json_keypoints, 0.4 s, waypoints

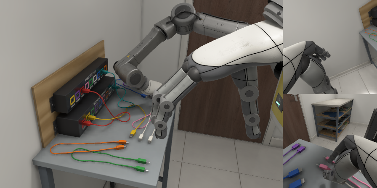R 537 -334 44, 3 -57 -82, -100 -4 0, 11, tips 15 32 134, 16 70 136, 7 47 80, -11 43 71. L 463 403 396, 0 0 -100, -100 0 0, 104, tips 9 10 133, 25 -112 135, 6 -113 135, -11 -113 131. Base. Camera 535 696 585, 6 -89 -46, -100 -8 4
{"right": {"points": [534.3, -265.4, 142.6, 552.8, -333.6, 44.3, 521.9, -334.8, 44.2], "thumb": [15.4, 31.6, 134.0], "index": [16.1, 70.3, 135.8], "middle": [6.8, 47.1, 80.0], "ring": [-10.7, 43.4, 71.1]}, "left": {"points": [462.9, 403.3, 515.9, 400.8, 403.2, 396.1, 524.5, 403.3, 395.8], "thumb": [8.8, 9.9, 133.1], "index": [24.9, -112.5, 134.8], "middle": [6.5, -112.6, 135.3], "ring": [-11.4, -113.2, 131.3]}, "base": [0.0, 0.0, 0.000]}

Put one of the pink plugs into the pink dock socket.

{"right": {"points": [530.5, -280.6, 113.9, 543.9, -350.0, 15.8, 513.4, -349.1, 15.7], "thumb": [15.5, 32.2, 133.5], "index": [15.9, 70.0, 135.8], "middle": [6.7, 47.0, 79.9], "ring": [-10.7, 43.6, 71.1]}, "left": {"points": [462.5, 402.9, 516.1, 400.5, 403.0, 396.2, 524.2, 403.0, 396.1]}, "base": [0.1, 0.0, 0.000]}
